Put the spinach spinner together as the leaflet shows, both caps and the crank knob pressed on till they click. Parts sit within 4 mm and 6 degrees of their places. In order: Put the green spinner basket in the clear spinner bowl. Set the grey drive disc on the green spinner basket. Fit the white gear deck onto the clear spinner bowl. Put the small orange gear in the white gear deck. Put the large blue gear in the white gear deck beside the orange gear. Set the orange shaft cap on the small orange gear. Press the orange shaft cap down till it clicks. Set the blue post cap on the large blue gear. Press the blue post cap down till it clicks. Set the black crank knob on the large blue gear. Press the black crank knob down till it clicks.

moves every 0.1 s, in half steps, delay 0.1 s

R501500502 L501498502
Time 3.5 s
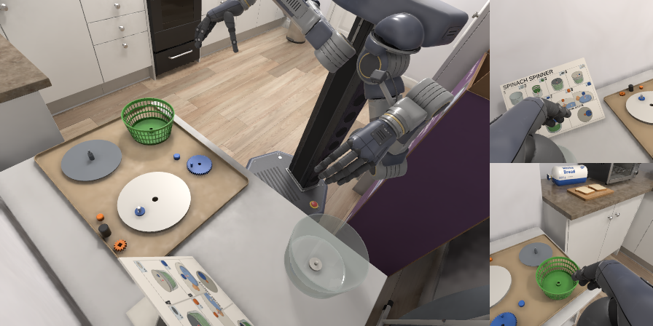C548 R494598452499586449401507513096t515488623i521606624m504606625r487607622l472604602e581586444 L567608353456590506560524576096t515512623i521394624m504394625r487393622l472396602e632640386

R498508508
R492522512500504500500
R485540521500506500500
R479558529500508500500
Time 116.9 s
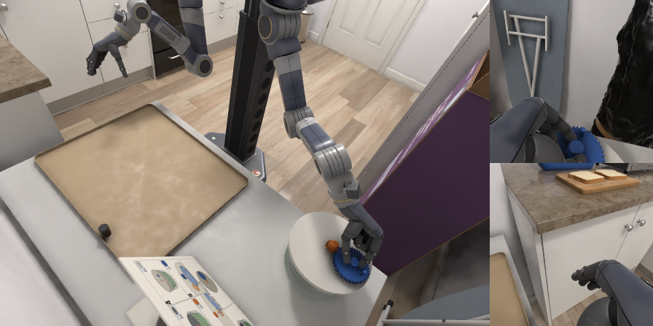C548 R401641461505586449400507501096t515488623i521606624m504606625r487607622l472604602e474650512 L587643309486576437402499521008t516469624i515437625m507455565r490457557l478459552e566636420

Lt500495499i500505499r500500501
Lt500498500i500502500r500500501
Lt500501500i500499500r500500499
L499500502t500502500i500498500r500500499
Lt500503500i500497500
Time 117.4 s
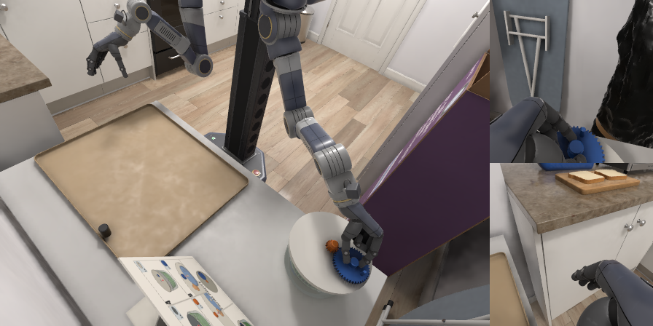C548 R401641461505586449400507501096t515488623i521606624m504606625r487607622l472604602e474650512 L587643309486576437402499521010t516470624i515436625m507455565r490457557l478459552e566636420

Lt500504500i500496500
Lt500503500
L501498502i500497500
hold
Li500498500
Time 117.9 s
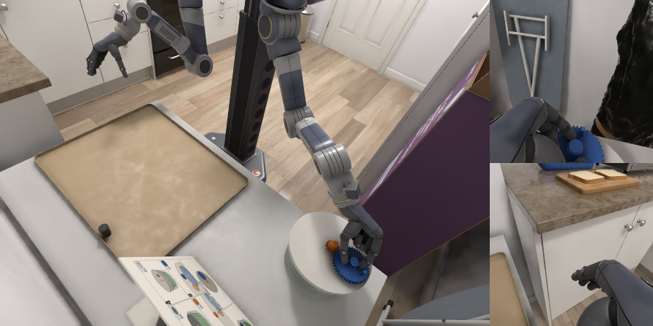C548 R401641461505586449400507501096t515488623i521606624m504606625r487607622l472604602e474650512 L587643309486576437402499521015t516474624i515433625m507455565r490457557l478459552e566636420

hold
L499494502i499498500
L499488502
L499486502i499500500m500501502r500500502l500500502
L499486502t499501500i500501500m500501505
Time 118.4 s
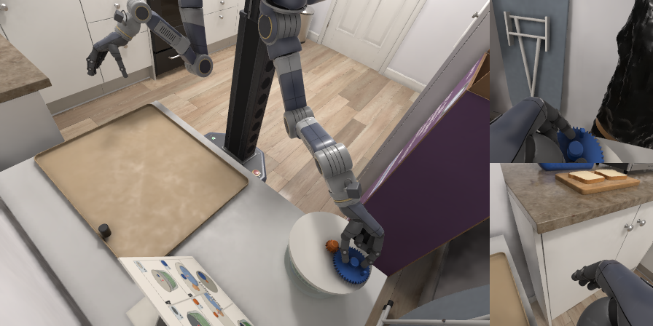C548 R401641461505586449400507501096t515488623i521606624m504606625r487607622l472604602e474650512 L587642309486576437402499521016t516474624i515430625m507455565r490458557l478459552e566636420

L499486502m499501507r500503504l500502505
L499486504r500503504
L501488504m500501503r500501503l500500503
L501488502t500496500i500503500m500500503r500500505l501500503
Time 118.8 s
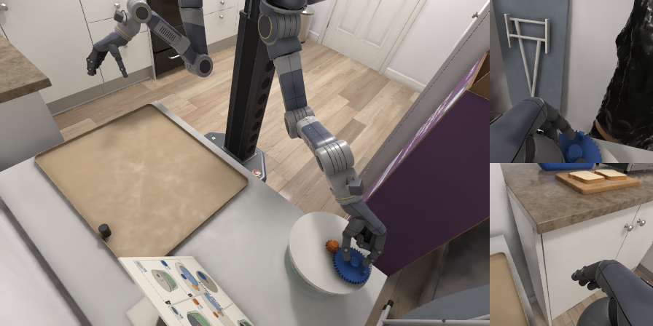C548 R401641461505586449400507501096t515488623i521606624m504606625r487607622l472604602e474650512 L587640309486576437402499521016t515475624i515431625m506457572r490460562l478461557e566635419

L499490502501500502500i500504500
L499494504502500507500t500496500i500504500
L501498504502500513500t500496500i500504500
L501500504502500515500t500496500i500504500
